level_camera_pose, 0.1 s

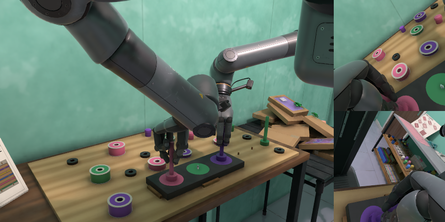R 169 350 803, 0 100 0, -19 0 -98, 0, tips 17 40 123, 24 54 123, 6 58 125, -13 40 63. L 16 350 689, -1 100 0, 64 1 -77, 0, tips 17 -38 123, 24 -53 123, 6 -57 124, -13 -40 60. Camera 447, 0 31 95, 100 0 0
R542588451500600500481500402000t500500500i500500500m500500500r500500500 L504587422499600500564501423000t500500500i500500500m500500500r500500500

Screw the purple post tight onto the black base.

R542588450500600501438501421000t502523490i500495498m500487494r500500497 L504587422499600500527500404000t502478491i499509496m500511495r500499497
